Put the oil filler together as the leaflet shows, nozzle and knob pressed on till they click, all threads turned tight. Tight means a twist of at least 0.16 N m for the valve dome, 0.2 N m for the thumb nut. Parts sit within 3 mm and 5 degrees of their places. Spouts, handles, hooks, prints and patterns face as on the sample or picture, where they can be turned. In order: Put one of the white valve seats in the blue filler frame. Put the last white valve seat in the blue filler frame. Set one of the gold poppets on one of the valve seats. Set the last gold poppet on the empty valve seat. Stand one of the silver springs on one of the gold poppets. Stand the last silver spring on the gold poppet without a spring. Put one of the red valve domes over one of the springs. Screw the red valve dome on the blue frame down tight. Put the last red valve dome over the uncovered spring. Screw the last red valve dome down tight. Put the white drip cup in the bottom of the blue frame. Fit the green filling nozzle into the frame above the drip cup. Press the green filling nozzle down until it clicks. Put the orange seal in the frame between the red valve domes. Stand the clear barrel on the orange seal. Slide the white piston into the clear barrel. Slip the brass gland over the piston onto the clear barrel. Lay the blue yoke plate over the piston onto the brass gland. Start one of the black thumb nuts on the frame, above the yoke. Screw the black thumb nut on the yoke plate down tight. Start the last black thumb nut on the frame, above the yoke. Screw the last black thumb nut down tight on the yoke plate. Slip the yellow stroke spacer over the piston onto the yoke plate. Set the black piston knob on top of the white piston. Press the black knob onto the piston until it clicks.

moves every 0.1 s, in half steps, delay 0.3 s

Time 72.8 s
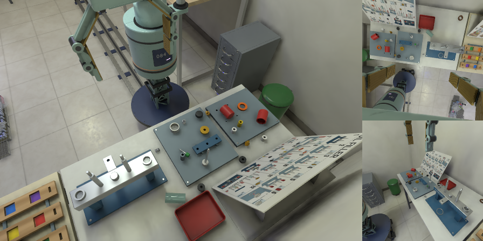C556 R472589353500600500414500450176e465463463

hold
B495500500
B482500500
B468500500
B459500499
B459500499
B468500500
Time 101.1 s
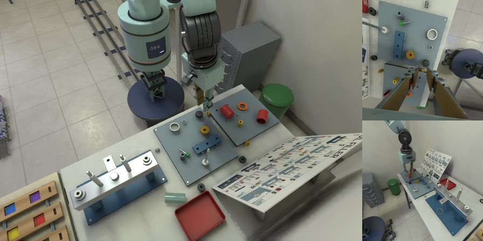C556 R525668383511599507446500584030e490489443

R506526503
R504516503
R500506500
hold
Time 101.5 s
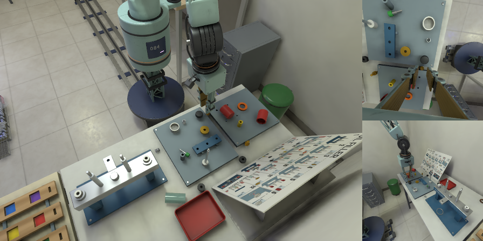C556 R528676386512599507451499587030e493493439

hold
hold
R502508498500500498497
R504516499500500498497
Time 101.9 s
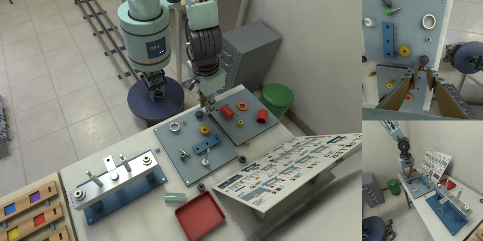C556 R528677387512599508450500587030e493493439

R504526499500500500497
R504528501
R504524501
R502514502
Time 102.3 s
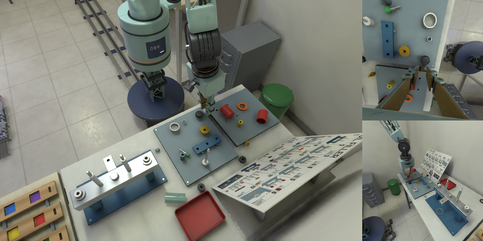C556 R529680386513599508450500587027e494496437

R500506502
hold
R500500500
hold
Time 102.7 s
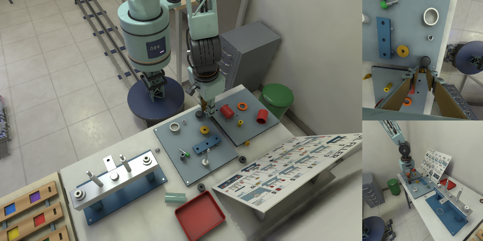C556 R529684386513599508450500587027e495498435

R500500500500500500480
hold
hold
hold
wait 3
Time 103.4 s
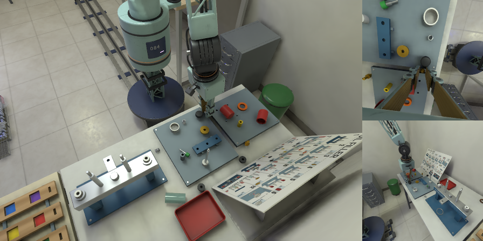C556 R529684386513599508450500587010e495498435

R500494500500500500497
R500486500
R500472498
R497460495
R488444488500500502500
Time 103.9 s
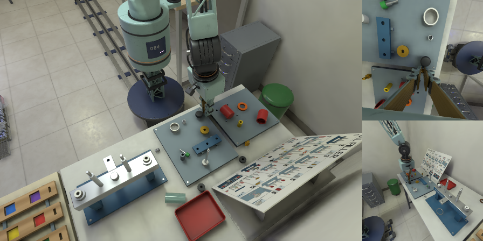C556 R529683386513599508450500587009e495497435

R477434479499500504500
R465428465497500504500
R452426455497500506500
R445428448497500506500
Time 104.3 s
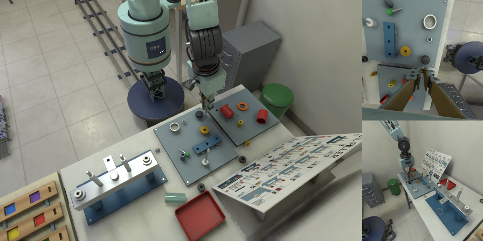C556 R527673385512599507450500587009e491491442

R443434446497500508500
R439438443497500510500
R440440441495500509500
R436442439494500511500
